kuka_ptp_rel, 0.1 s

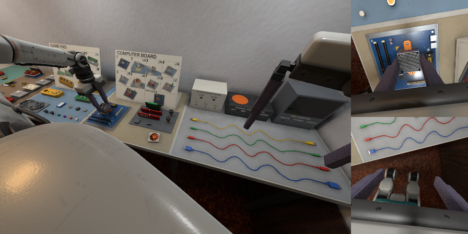R joints 122 21 -90 99 122 -97 80, 370 -46 297, 0 0 -100, 0 -100 0, 128. L joints 6 108 -43 76 -60 62 82, 281 688 47, 0 0 -100, 93 37 0, 49. Torso joints 352. Head 38 46. Camera 133 49 495, 54 42 -73, 61 -79 0

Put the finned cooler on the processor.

L: PTP_REL {A1 -0.19, A2 -0.33, A3 0.04, A4 -0.06, A5 -0.21, A6 -0.26, A7 0.10}
L: GRIP(39.1)
